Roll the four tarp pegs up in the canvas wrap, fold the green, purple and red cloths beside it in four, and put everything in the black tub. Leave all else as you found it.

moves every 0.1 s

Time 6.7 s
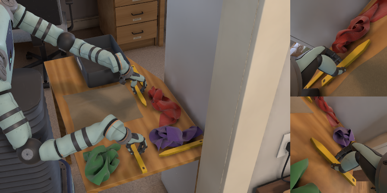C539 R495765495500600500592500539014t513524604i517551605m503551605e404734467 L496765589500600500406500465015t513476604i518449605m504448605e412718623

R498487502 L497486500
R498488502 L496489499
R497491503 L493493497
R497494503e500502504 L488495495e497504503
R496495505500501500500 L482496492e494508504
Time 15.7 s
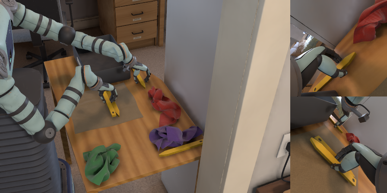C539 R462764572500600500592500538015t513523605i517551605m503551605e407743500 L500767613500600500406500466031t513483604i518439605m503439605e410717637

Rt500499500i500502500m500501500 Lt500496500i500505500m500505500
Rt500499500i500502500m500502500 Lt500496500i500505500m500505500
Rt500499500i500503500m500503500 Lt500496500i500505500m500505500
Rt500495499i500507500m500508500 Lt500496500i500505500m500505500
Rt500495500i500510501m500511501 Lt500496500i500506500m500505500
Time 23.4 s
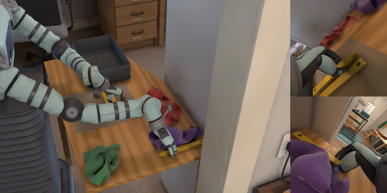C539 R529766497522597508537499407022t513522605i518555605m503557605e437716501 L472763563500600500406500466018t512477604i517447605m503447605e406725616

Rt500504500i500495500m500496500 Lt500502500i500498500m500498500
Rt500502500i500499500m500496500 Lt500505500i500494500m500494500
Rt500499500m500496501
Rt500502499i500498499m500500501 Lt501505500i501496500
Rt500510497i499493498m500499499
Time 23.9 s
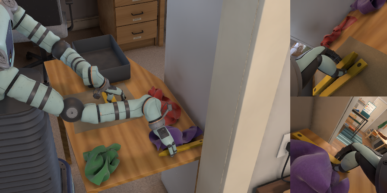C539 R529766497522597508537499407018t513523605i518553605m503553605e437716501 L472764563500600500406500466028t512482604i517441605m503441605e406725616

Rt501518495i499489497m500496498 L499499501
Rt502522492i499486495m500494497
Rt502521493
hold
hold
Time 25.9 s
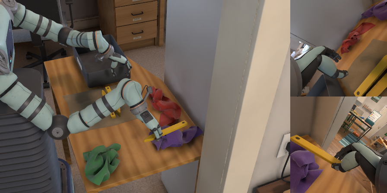C539 R513743497521597512554499416015t512525604i519552605m504554604e424730492 L477737588500600500402500482040t513487604i518434605m503434605e409719639

R478495522500486501500e488510497 L505485534500504500500t500503500i500498500m500498500
R478495524500487501500 L505487531500504500500t500502500
R478496524500487500500 L504488529500504500500t500502500i500498500m500498500
R479497524501486500500 L503488527500505500500
R480498523501486500500 L502489525501505500500t500502500i500498500m500498500
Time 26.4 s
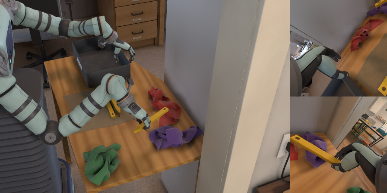C539 R501741509517597517574499433015t512525604i519552605m504554605e416736492 L480731605500600499401500490046t512490604i518432605m503432605e406715651

R481499522500486500500 L502490524501505500500
R482499521500485501500t504521492 L502491523500505500500t500502500i500498500m500498500
R482499521500485501500e493504495 L501492523500505500500
R481500521500485500500 L501492522500505500500
R482501522501485500500 L500495514
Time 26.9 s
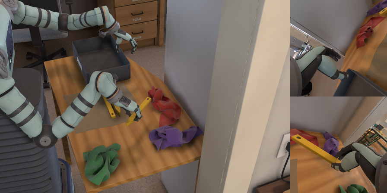C539 R492742520512597520588499453015t513526604i519552605m504554605e411740490 L481727617500600500400500499050t512492604i518430605m503429605e403712660

R482501522501485501500 L499498504500501500500
R482501522500485500500
R483502522500485500500t503517494i498487495m500495498
R484503521501485501500t502515495i498489496m500496499 L499498500
R484502522501485500500t503517494i499487495
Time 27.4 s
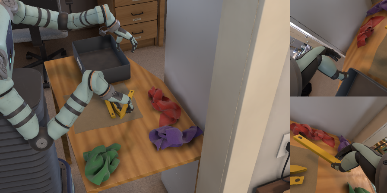C539 R482743533505597523598500480015t514526604i518553605m504553604e407742489 L481727619500600500400500501050t512492604i518429605m503429605e403711660

R484502521500485500500t502519493i500486495m500495498
R485503521500485500500t502514496i500489497m500497499
R487504520501485500500e501498495
R488504520501486500500t502515495i499488496m500496499
R488505520500488500500t502517494i499487495
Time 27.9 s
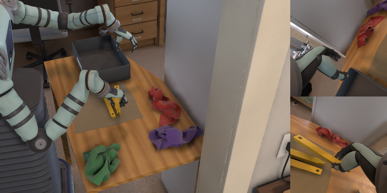C539 R474746545498597524599499511015t514525604i518553606m504553605e406742488 L482726619500600500400500501050t512492604i518429605m503429605e403711660

R488506521500491501500t502515495i499488496
R489508521501493501500i499489497m500497499
R489510521501493500500
R489512520500493500500t501514496i499489496
R491511518500493500500
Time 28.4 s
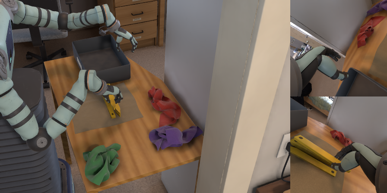C539 R468752557494597523597500526015t514525604i517553606m503553605e404744491 L482726619500600500400500501050t512492604i518429605m503429605e403711660

R494510513500493500500
R496509508500494500500
R497507503501496500500
R498506501
R499505500
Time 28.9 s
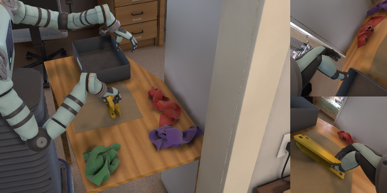C539 R466758561492597523594500534015t513525604i517553606m503553605e404744491 L482726619500600500400500501050t512492604i518429605m503429605e403711660

R499504499
hold
hold
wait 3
R500499499 L499499499
Rt500515496
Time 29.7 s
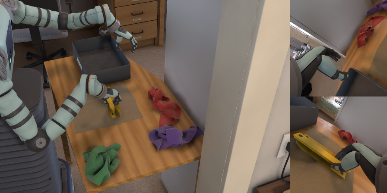C539 R466759561492597523594500534015t513525605i517553606m503553605e403744490 L482727619500600500400500501050t512492604i518429605m503429605e403712660

hold
hold
hold
R499500499
R499502499
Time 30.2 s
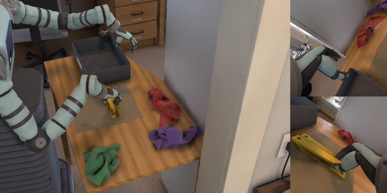C539 R466760561492597523594500534015t512525605i517552606m503554605e403744490 L482727619500600500400500501050t512492604i518429605m503429605e403712660

R499502500500499500500
Rt502511497i500492498m500497499
R499500500t501504499i500498499m500499500
Rt500499500i500501500m500501500
Ri500501500m500502500
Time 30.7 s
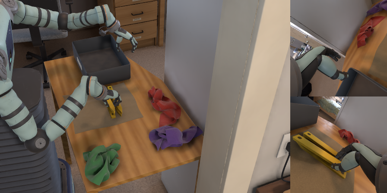C539 R466761561491597523594500535017t512524605i517554606m503554605e403744490 L482727619500600500400500501050t512492604i518429605m503429605e403712660

Rt500498500i500502500m500502500
Rt500498500i500502500m500503500
Rt500495500i500505500m500505500
Rt500496500m500503500
Rt500498499
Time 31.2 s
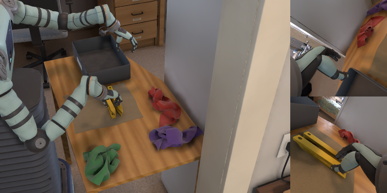C539 R466761561491597523594500535027t512519605i517558606m503559605e403744490 L482727619500600500400500501050t512492604i518429605m503429605e403712660

hold
Rt501500500
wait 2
R499493500t500497500i501503499m500504500
R500488501t500498500i501502500m500503501
R500489501t500493500i500506500m500507500
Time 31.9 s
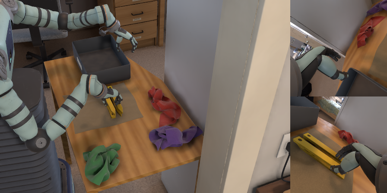C539 R466758561491597523594500535032t513517605i518561605m503562605e404744490 L482727619500600500400500501050t512492604i518429605m503429605e403712660

R500492502499500499500t500498500i500502500m500502500
R500495505497500498500t500493500i500506500m500506500
R499497507494500498500t500499500i500502500m500501500
R499498510493500498500t500494500i500507500m500506500
R499498513492500497500t500498500i500502500m500502500
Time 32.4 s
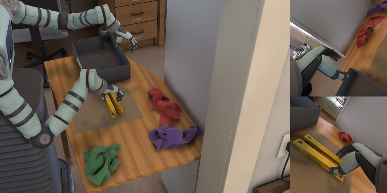C539 R467756564494599515594500535043t512512605i518568606m503567605e406743494 L482727619500600500400500501050t512492604i518429605m503429605e403712660

R499498515492501497500t500493500i500506500m500506500
R499498514493501497500t500498500i500501500m500502500
R498499512493500497500t500493500i500506500m500507500
R498499511493500497500t500489500i500510500m500511500
R498503508t500489500i500511500m500511500
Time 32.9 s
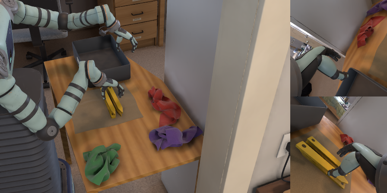C539 R467757571500600501594500534061t512502605i518576606m503577606e410742503 L482727619500600500400500501050t512492604i518429605m503429605e403712660

R497507506
R498512504
R498515503500500500500
R498514502 L499498499
R498510501
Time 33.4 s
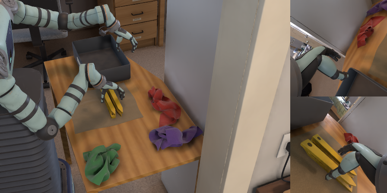C539 R466764573500600500594500534075t512495605i518583606m503583605e408743504 L482727619500600500400500501050t512492604i518429605m503429605e403712660

R499504500
R499501500
R499499500
Rt500502500i500498500m500498500
Ri500499500m500499500
Rt500506501i500496501m500498500
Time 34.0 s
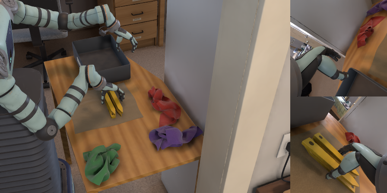C539 R466765574500600500594500534072t512497605i518582606m503582605e408743503 L482727619500600500400500501050t512492604i518429605m503429605e403712660

R498498499t500499500i500501500m501500500
Rt500503500i500498500m500498500
Rt500499499i500501499m500499500
Rt501500500i500501500
Rt500505501i500497501m500497500
Rt500501500i500498500
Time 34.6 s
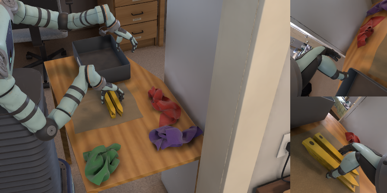C539 R466765573500600500594500534068t513500605i518581606m503580605e408743503 L482727619500600500400500501050t512492604i518429605m503429605e403712660

Rt500501499i500498499
R498499499t500500499i500499499m500496500
R497499499t500502500i500497500
R497498499t500501500i500499500m500499500e502498498
R497498499t500506500i500496500m500499500
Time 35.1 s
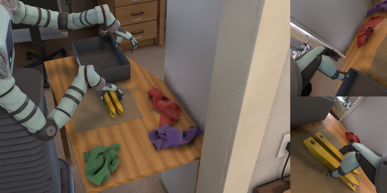C539 R465765573500600500594500534062t513502605i518577606m503576605e408743503 L482727619500600500400500501050t512492604i518429605m503429605e403711660

Rt500503500i500496500m500495500
R498499499t500503500i500496500
R497498499t500503500i500495500m500495500
R497498498t500503500i500496500m500495500
Rt500503500i500495500
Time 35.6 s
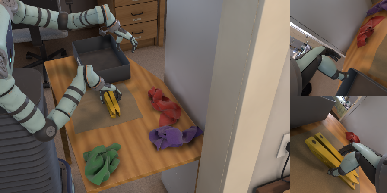C539 R464765573500600500594500534050t513507605i518570605m504570605e407743502 L482727619500600500400500501050t512492604i518429605m503429605e403711660

R498499499t500504500m500497500
Ri500495500m500496500
Rt500504500
Rt500504500
Ri500498500
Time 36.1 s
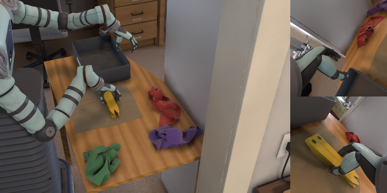C539 R464765573500600500594500534040t513512605i518565606m504565606e407743502 L482727619500600500400500501050t512492604i518429605m503429605e403711660

Rt500507499i500495499m500497499
Rt501510498i500493499m500496499
Rt500501500i500501500m500499500
Ri500501500m500501500
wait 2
Rt500497500i500504500m500503500
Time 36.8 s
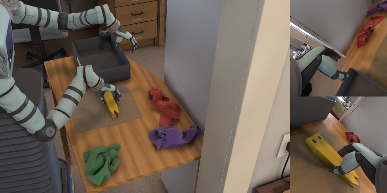C539 R464765573500600500594500534039t513514605i518565605m504565605e407743502 L482727619500600500400500501050t512492604i518429605m503429605e403711660

hold
Rt500497500
Rt500499500i500501500
Rt500496500i500503500m500504500
Ri500503500
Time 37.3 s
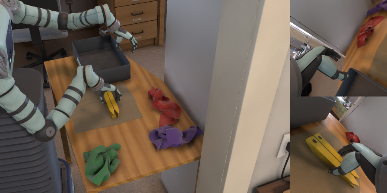C539 R464765573500600500594500534048t513509605i518570605m503569605e407743502 L482727619500600500400500501050t512492604i518429605m503429605e403711660

hold
hold
R499494499 L498501496t500497500i500501500m500501500
R500486499 L498505489t501491500i500506500m500503500
R502480498 L497511480t500496500i500505500m500505500
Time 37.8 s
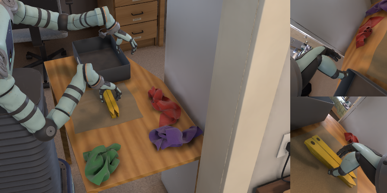C539 R464762573500600500594500534051t513507605i518571605m503571605e407743503 L481729616500600500400500501043t513487604i518433605m503431605e403712659

R503478498 L497517471t501492500i500505500m500503500
R506483496500499500500t500502500i500498500m500499500 L496520469t500499500i500502500
R511492494500497500500t501508500i500495500m500497500 L496521472t500499500i500502500m500501500
R518497490500496500500t500504500i500496500m500496500 L497521478500499500500t500493499i500507499m500504499
R525499487500495500500t500508500i500495500 L498519485500496500500t500499500i500502500m500502500
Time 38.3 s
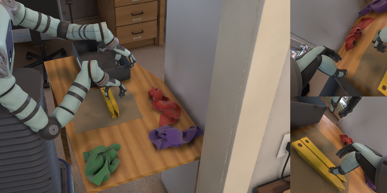C539 R471757569500600500592500538043t513512605i518567605m503568605e412741502 L480740602500600500400500499032t513482604i518439605m503435605e404718650

R530500485500495499500t500501500i500498500 L498518489500495500500t500499500i500501500
R532501484500496499500t500503500i500497500m500498500 L498518491500494500500t500502500m500502500
R532501484500496500500t500510498i500492499m500495499 L498518492500494499500t500501500m500500501
R530501485500495500500t500502500i500497500m500495500 L498518494500494499500t500496500i500503500m500501500
R525501488500495499500t500501500i500497500m500495500 L498519496500494500500t500499500i500501500m500502500
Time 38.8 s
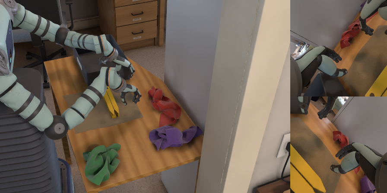C539 R488758561500600499588501547030t513519604i518561605m504563605e421734496 L480751598500600500401500488030t513481604i518440605m503436605e403723645

R518502491500496499500t500501500m500500501 L498518497500494500500t500496499i500503499
R510504495501497500500t500508498i500494499m500499499 L498518498500496500500t500501500i500499500m500503500
R504508498t500501500i500499500m500499500 L498520500i500499500
R500511501t500497500i500501500m500498500 L499519500
R499512501t500496501 L499516500
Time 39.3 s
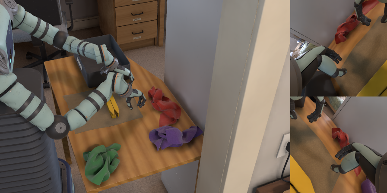C539 R493763559500600500587500550027t513520604i518559605m504561605e422732495 L480763597500600500401500483029t513481604i518440605m504440605e401727642

R499511500 L499513500
R499508500 L499509500
R499504500 L499505500
R499502500 L498502500
R499501500 L499500500
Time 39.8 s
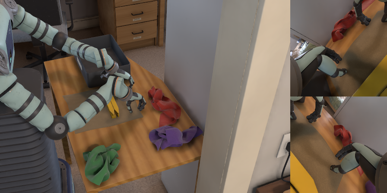C539 R493767559500600500587500550028t513519604i518560605m504560605e421733495 L479767597500600500401500483029t513481604i518440605m504440605e400728642

L499500500
hold
hold
R498499500501500497500m500499500 L498500500500500497500t500498500m500501500
R497500500502500496500t500502500i500498500m500497500 L497501500500500495500t500493499i500504499m500503499
R498500500501500497500t501506499m500499500 L497501500t501484496i499510498m500505498
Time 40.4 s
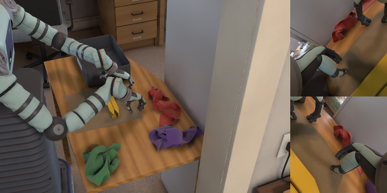C539 R493767559502600501587497550028t512519604i518560605m504560605e420734494 L479767597503600500401503483028t513481604i518440605m503440605e398729643

R498501500t501513497i500493499m500497499 Lt502483495i499511497m500506498
Rt502520494i499488497m500494498 L499501500t502481493i500512497m500507498
R498500499t502519494i499488497m500493498 Lt502485494i500510497m500507499
Rt502516494i500489496m500493498 L497498499i500508498m500506499
R497498499t501508497i500494498m500495499 L496498499t501492497i500508497m500505499
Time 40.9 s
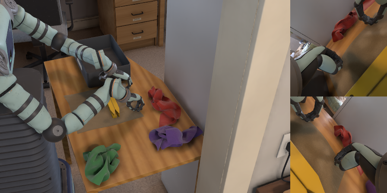C539 R492768559504600502587496550000t514540599i517547603m504552603e419735494 L479768597504600500402504483000t514460598i517453602m504451602e398729643

R497498499t499487506i501504503m500500503 Lt501492497i499509497m500504499e502498502
R497498499t499491504i500503502m500503502 L497498500t499513506i500494503m500496503
Rt499490504i500504502m500502502 Lt499513506m500494504
R498499500t500497501i500502500 L498499500t500503503i500500501m500498502
Rt500504499i500497499m500498499 Lt501489497i500506498m500504499
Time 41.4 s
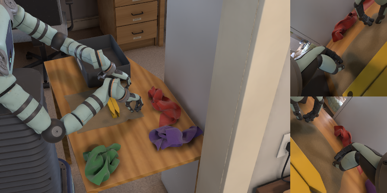C539 R491767559504600502587496550007t513532603i518551605m504552605e419735493 L478767596504600500402504483004t513467603i517450605m504450605e398729643

Rt501511497i500492498m500496499 Lt501488495i500508497m500505498
Rt502517493i499489496m500494497 Lt501489495i500507497m500505498
Rt502518491i499488495m500493497 Lt501490496i500507497
R498498500 Lt502490496i499508497m500503499
Rt500490504i501503502m500503503 L498499500i499508497
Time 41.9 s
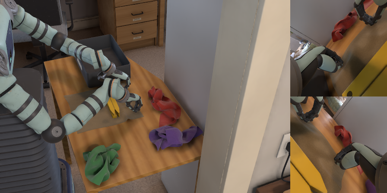C539 R491767559504600502587496550000t512542600i517546604m503545602e418735493 L478767596504600500402504483000t513459601i518453603m503455603e398729643

Rt501494503i500502501m500503502 Lt500510504i500499502m500497503
Rt502504499i500494498m500499500 Lt501503501i500499500m500498501
Rt500498502i500498501m500497501 Lt500505502i500498501m500499501
Rt500499502m500497501 Lt500500502i500502501m500503501
R499499500t500499502i500497501m500497501 Li500502501
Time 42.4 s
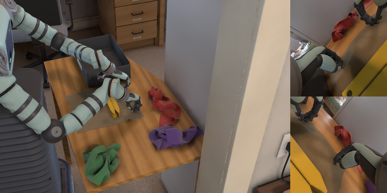C539 R491767559504600502587496550000t512536604i517546605m503545605e419735493 L477767596504600500402504483000t513463603i517453605m503454605e398729643

Rt500503501i500495500m500495500 Lt500499501i500504500m500504500
Rt500504500i500494499m500495500 Lt500496500i500506500m500505500
Rt500504500i500493498m500494500 Lt500497500m500505500
Rt501510496i499491497m500496498 Li500507499m500505500
Rt503523491i498484493m501492496 Lt500496499i500505498m500501499
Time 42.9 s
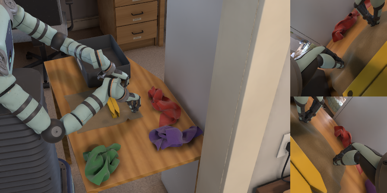C539 R491767559504600502587495550000t512537605i518543606m503540606e419735493 L477767596504600500402504483000t513463605i518455606m503460606e398729643

Rt505531484i497479489m501490494 Lt501485495i499510496m501504497
Rt505530485 Lt503475489i498516493m501507496
Rm500492495 Lt505469485i497519491m501510495
Rt505527486i497481490 Lt505470485
hold
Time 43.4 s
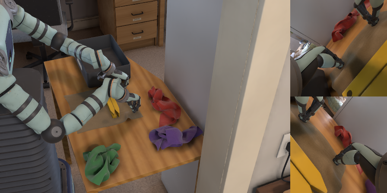C539 R491767559504600502587496550000t512541604i518541605m504539605e419735493 L477767596504600500402504483000t511459604i518458605m504462605e398729643

hold
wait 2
R502500501t504525488i497483491 L502500501t505475487i497516492m501507496
R504499502t504524489i497483492m500493496 L504500502t504476488
R504499502t504522489i497484492 L504500502t504478489i497514493m501506496
R503497501t504522490 L503498502t504480491i497513494m502505497
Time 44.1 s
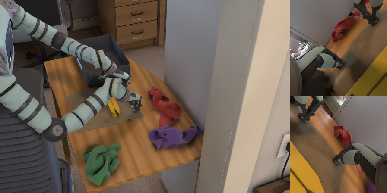C539 R492767559504600502587496550000t512541604i519541605m504538605e420734494 L479767597504600500402504483000t512456603i519460605m503462604e398729643

R501491500t504521490i497485493m501494497e505495498 L501494502t504481491i497512494
R500485500 L500488501t503482491
R498481500t503520491 L499480501
R498479501i497485493 L498475502t501483492i496514494
R496481501t501514494i497490495m498497497 L497470504500501500500t500490496i497510496m498502498
